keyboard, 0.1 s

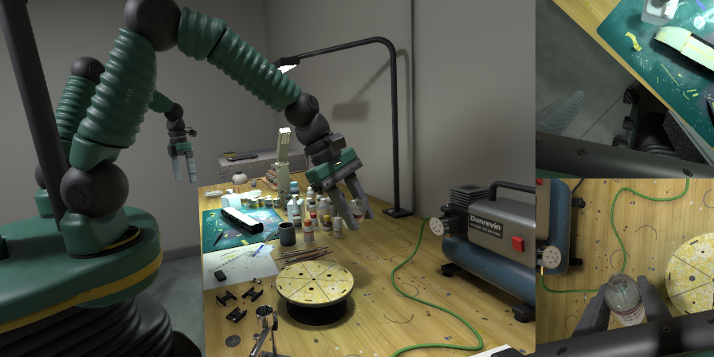R 170 239 603, 38 92 -14, -83 27 -49, 37. L -358 211 1172, 0 100 0, 69 0 -73, 110. Base. Camera 1162, -2 21 98, 99 11 0

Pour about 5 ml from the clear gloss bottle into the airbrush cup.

R> a18 s15 i2 e3 j1 x2
